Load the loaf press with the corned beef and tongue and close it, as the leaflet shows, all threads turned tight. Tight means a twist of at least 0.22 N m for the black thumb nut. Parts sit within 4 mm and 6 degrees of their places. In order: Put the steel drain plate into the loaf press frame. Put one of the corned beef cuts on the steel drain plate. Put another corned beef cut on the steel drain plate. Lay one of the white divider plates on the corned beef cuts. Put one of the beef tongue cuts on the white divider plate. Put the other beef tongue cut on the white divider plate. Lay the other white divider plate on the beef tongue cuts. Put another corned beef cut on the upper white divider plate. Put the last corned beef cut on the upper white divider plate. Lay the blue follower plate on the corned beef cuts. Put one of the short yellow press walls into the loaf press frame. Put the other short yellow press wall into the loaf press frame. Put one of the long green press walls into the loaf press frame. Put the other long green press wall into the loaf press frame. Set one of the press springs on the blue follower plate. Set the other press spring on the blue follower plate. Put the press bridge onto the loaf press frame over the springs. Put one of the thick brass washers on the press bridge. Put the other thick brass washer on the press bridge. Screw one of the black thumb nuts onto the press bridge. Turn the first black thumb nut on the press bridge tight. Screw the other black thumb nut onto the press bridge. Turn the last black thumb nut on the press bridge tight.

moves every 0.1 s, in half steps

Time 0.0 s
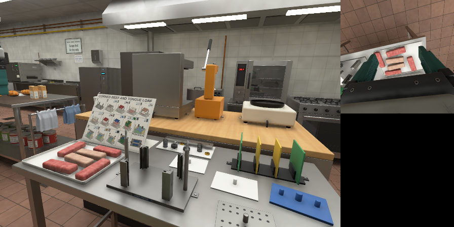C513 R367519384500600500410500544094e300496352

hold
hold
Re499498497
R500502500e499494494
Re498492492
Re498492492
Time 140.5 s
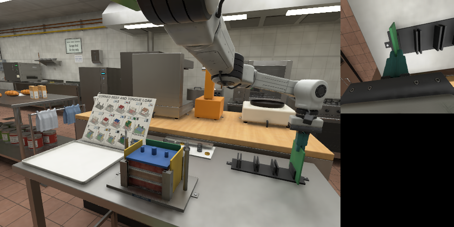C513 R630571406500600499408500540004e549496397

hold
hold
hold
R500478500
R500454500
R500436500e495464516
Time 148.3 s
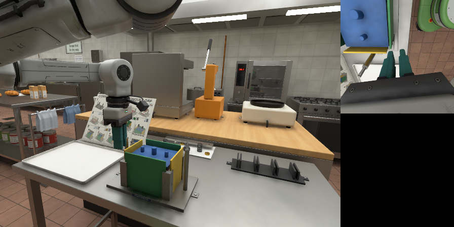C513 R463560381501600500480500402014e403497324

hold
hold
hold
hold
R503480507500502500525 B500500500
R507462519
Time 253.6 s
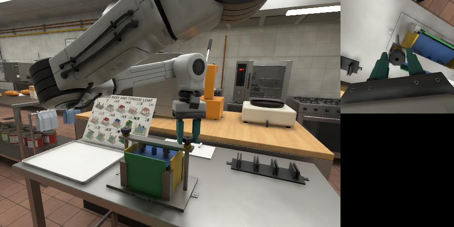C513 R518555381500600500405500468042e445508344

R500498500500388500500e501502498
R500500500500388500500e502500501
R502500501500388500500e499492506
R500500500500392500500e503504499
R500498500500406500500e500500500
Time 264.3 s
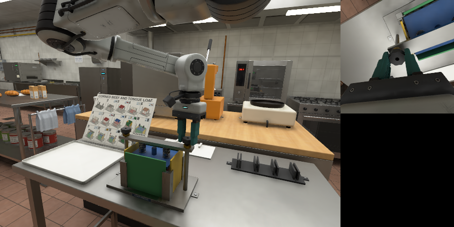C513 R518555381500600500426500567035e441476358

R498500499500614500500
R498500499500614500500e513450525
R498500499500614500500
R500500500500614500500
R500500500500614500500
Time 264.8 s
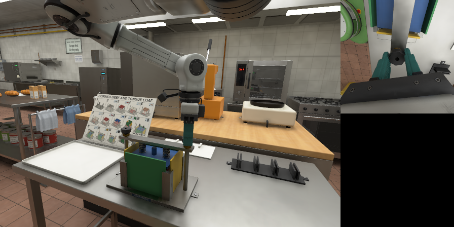C513 R518555381500600500521500598035e444464365

R500500500500614500500
R500500500500614500500e508484510
R500500500500614500500e502490504
R499500502500612500500e497502498
R499500502500614500500e500500500
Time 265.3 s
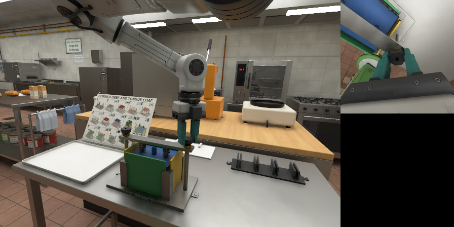C513 R518555381500600500595500532035e446459367

R499500502500614500500e494508494
R500500500500614500500
R500500500500614500500e497502498
R500500500500606500500e498502499
R500500500501588498500
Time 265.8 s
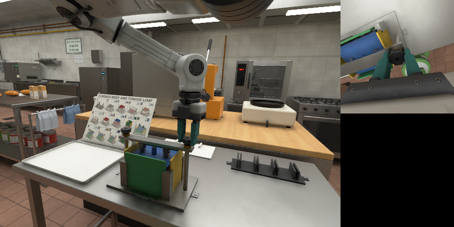C513 R518555381500600500578500437035e445459367

R500500500501564498500e501498498
R500500500500534500500
hold
hold
R500500500500498500510
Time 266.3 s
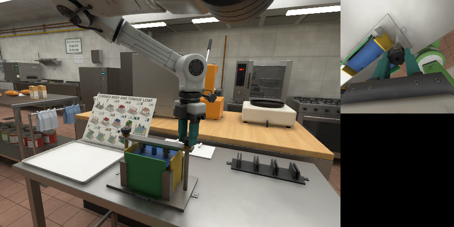C513 R518555381500600500563500422035e446458367

R500500500500498500507
hold
R500500500500500500500
hold
hold
R500500500500498500500
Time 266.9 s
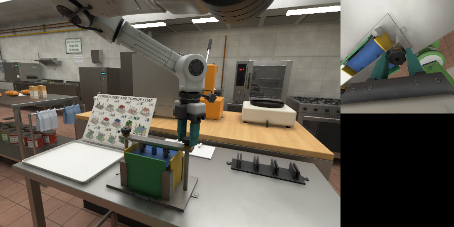C513 R518555381500600500563500422042e446458367

R500500500500478500500
R500498500500450500500
R500498500500422500500
R500500500500400500500
R500500500500390500500
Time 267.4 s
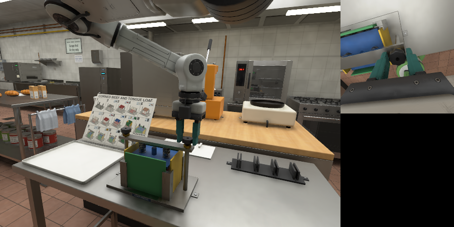C513 R518555381500600500594500465042e443464364

R500500500500386500500
R500500500500386500500
R501500498500386500500
R501500498500386500500
R500500500499386502500
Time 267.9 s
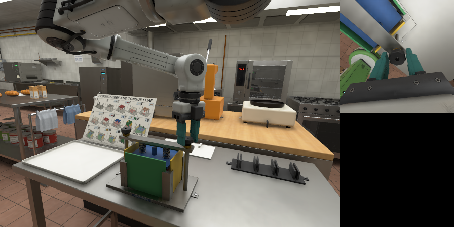C513 R518555381500600500577500563042e441477358

R500500500499388502500e499558476
R500500500500388500500
R500500500500386500500
R500500500499386502500
R501500498499386502500
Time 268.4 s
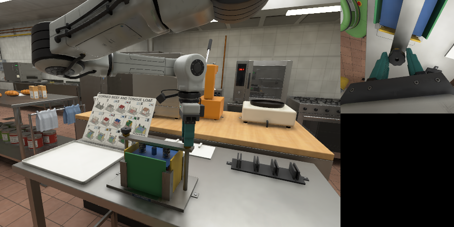C513 R517555381500600499485501599042e441492351

R501500498500386500500
R500500500502386501500
R500498500499388502500
R500500500499388502500
R500500500500386500500e510528487
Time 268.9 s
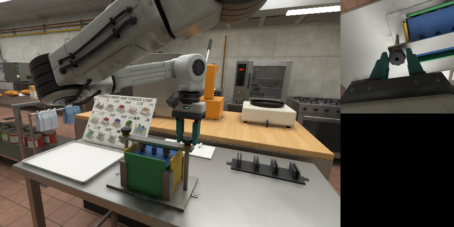C513 R518555381500600499407500537042e445507344

R500500500500386500500e501500498
R500498500500386500500e501504498
R500500500500386500500e504508498
R500500500500386500500e499498502
R500498500500390500500e499494502
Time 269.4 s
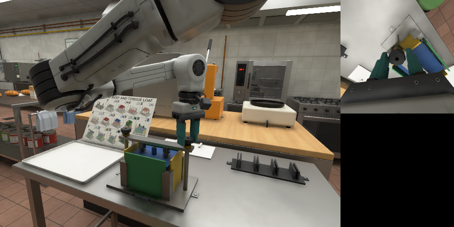C513 R517555381500600500422500438042e445508343

R501500498500392500500e500500500
R501500498500404500500e498492503
R500500500500420500500e490470513
R500498500500450500500e489466514
R500500500500478500500
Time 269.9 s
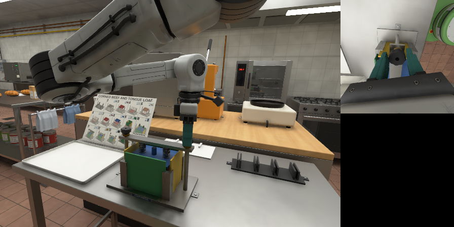C513 R517555381500600500487500401042e443504345

hold
R500500500500500500460
hold
hold
R500498500
hold
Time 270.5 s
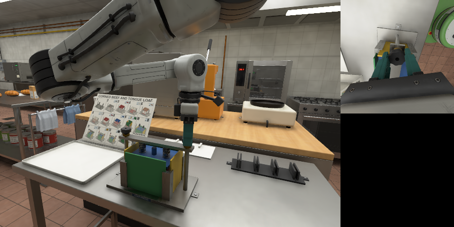C513 R518555381500600500490500401035e443504345

hold
hold
R500500500500520500500
R500500500500546500500
R500500500500576500500e487456520
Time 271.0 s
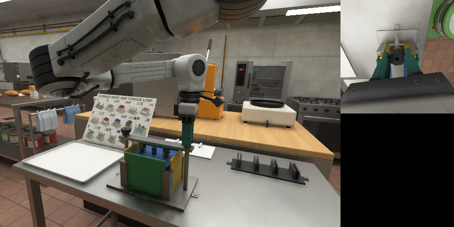C513 R518555381500600500468500405035e443502346

R500500500500598500500
R500500500500610500500
R500500500500612500500
R500500500500614500500e493440526
R500500500500614500500
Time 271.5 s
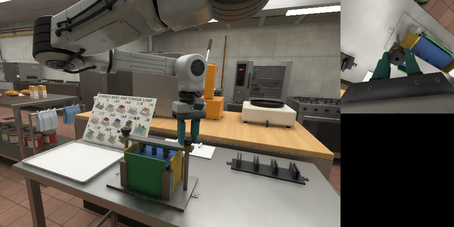C513 R518555381500600500403500477035e440487353

R500500500500614500500
R500500500500614500500
R500500500500614500500
R500500500500614500500e505444526
R500500500500614500500
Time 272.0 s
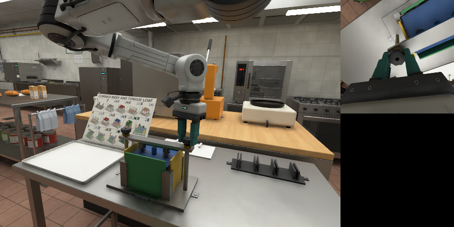C513 R518555381500600500431500573035e441473360

R498500499500614500500
R498500499500614500500
R498500499500614500500
R500500500500614500500
R500500500500612500500
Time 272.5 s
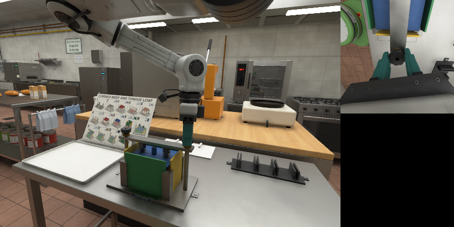C513 R518555381500600500528500596035e444462366

R500500500500612500500e505486508
R500500500500614500500e501494503
R499500502500614500500e500504500
R499500502500614500500e500500500
R499500502500614500500e500502500
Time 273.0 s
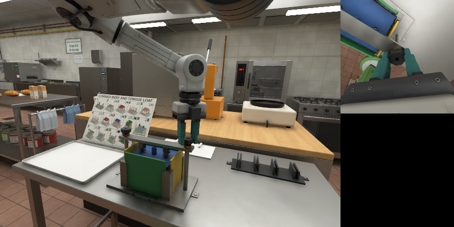C513 R518555381500600500597500525035e445459367

R500500500500614500500e498500499
R500500500500614500500e497502498
R500500500501614498500
R500500500501600498500e503492502
R500500500500580500500e498500499
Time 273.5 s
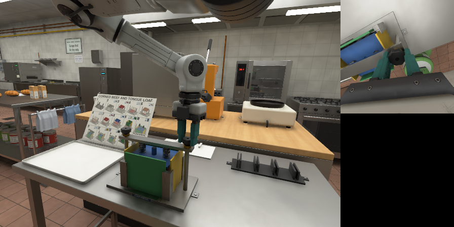C513 R518555381500600500575500434035e446458368

R500500500500550500500e494510494
R500500500500522500500
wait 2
R500500500500500500510
R500500500500500500506
hold
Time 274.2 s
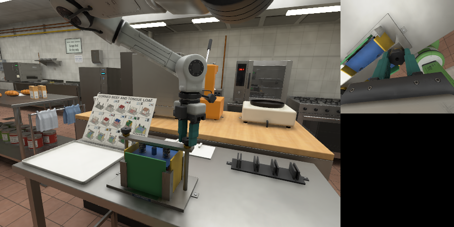C513 R518555381500600500563500423035e445459367

hold
hold
hold
R500498500500490500500
R500498500500466500500
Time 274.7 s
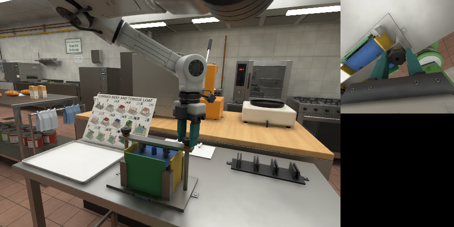C513 R517555381500600500568500426041e445459367

R500500500500440500500
R500500500500412500500
R500500500500394500500
R500500500500388500500
R500500500500388500500
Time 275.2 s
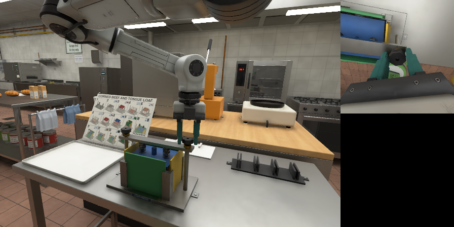C513 R518555381500600500600500504041e442468362

R500498500500386500500
R501500498499386502500
R501500498499386502500
R500500500499386502500
R500500500502386501500
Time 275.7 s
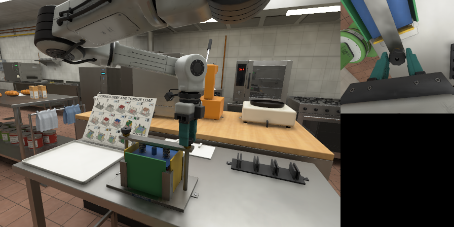C513 R518555381500600499546500589041e440481356

R500500500502386501500
R500500500500388500500
R500500500500388500500
R501500498500386500500
R500500500500386500500
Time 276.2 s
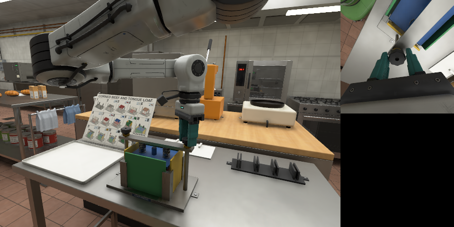C513 R518555381500600500447500585041e441496349

R500500500500386500500
R500500500499386502500
R501500498498386499500e515538483
R500500500500388500500e510526487
R500498500500388500500e506512494
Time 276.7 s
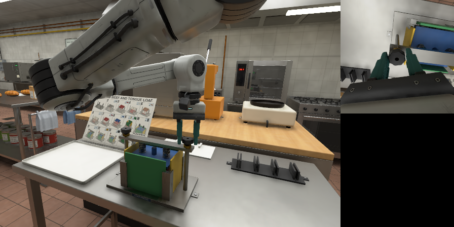C513 R518556381500600500400500497041e445508343

R501498498500386500500e500500500
R500500500500386500500e498494503
R500500500500388500500e501504498
R500500500500390500500e501504498
R500498500500394500500e501504498
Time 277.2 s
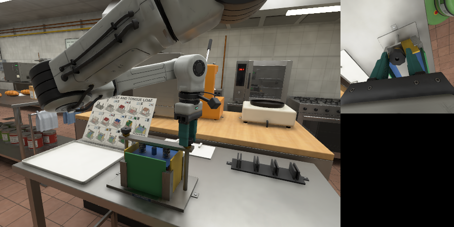C513 R517555381500600500451500413041e445509343

R500500500500410500500e496486507
R500500500500430500500e489468514
R500500500500462500500
hold
Re497496501
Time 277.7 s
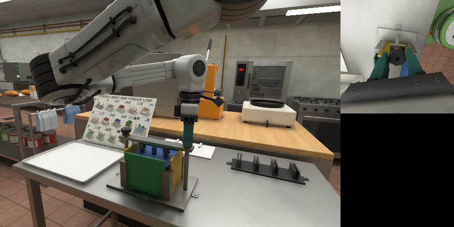C513 R518556381500600500490500400041e444505345

R500498500500500500460
hold
hold
hold
hold
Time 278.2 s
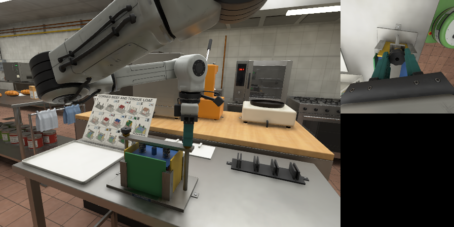C513 R518555381500600500490500400035e444505345

R500500500
R500500500500510500500
R500500500500546500500
R500500500500584500500
R500500500500606500500e484440526
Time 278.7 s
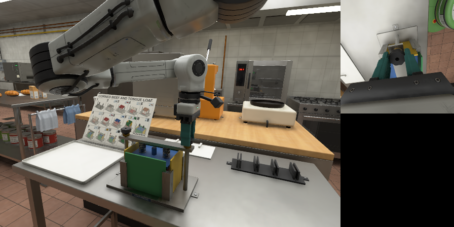C513 R518555381500600500451500413035e442500347

R500500500500612500500
R500500500500614500500
R500500500500614500500
R500500500500614500500e495440527
R500500500500612500500
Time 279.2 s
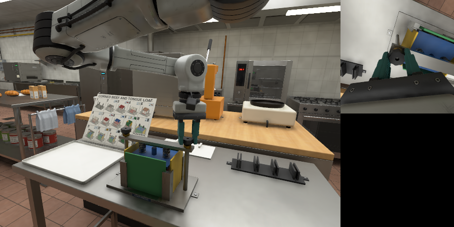C513 R518555381500600500400500499035e440485354

R500500500500612500500
R500500500500614500500
R500500500500614500500
R500500500500614500500e508448526
R500500500500614500500
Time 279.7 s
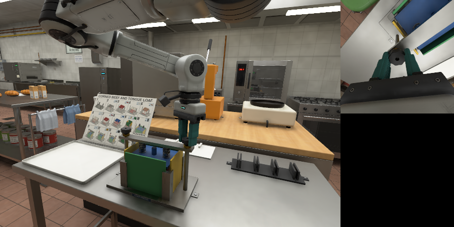C513 R518555381500600500448500586035e442471361

R500500500500614500500
R500500500500614500500
R500500500500614500500
R500500500500614500500
R500500500500614500500e506484509
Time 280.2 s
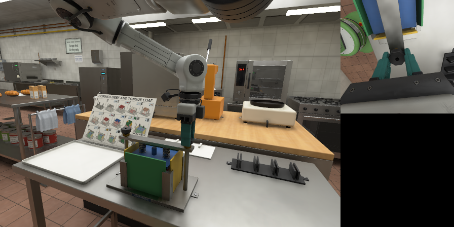C513 R518556381500600500548500588035e445460367

R500500500500614500500
R500500500500614500500e498502499
R500500500500614500500e498500499
R500500500500612500500e496510495
R500500500500610500500e500498500
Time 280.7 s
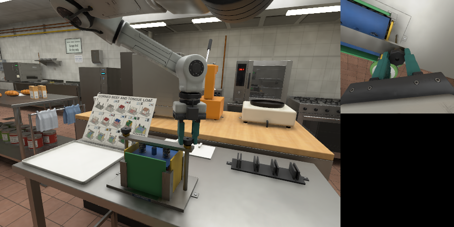C513 R518556381500600500600500504034e445459367

R500500500500598500500e496510495
R500500500500560500500
R500500500500524500500e496510495
hold
hold
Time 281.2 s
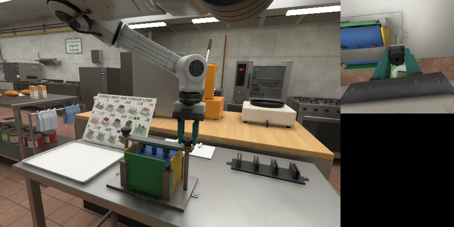C513 R518556381500600500595500470034e445461366

hold
hold
R498502499
hold
hold
R498502499500504500512
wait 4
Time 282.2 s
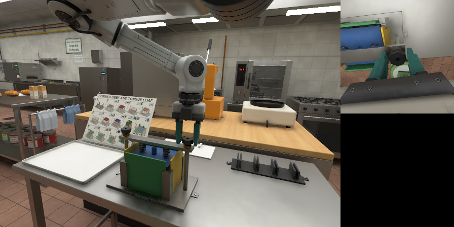C513 R517556381500600500595500468046e445461366

hold
R500494500
R500480500
R499462502500500500524
R499440513
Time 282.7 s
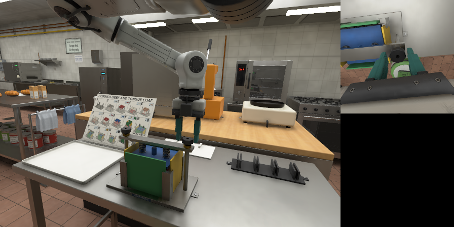C513 R517552381500600500595500468046e444458365

R499424525
R498420529
R497426528
R497442524
R499462516
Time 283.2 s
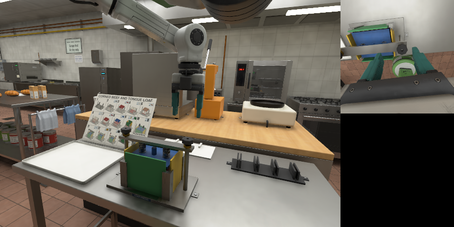C513 R517533388500600500595500468070e445444361

R500482507
hold
hold
hold
hold
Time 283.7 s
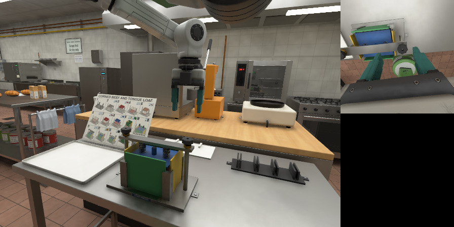C513 R517531389500600500595500468070e445443361

hold
hold
hold
hold
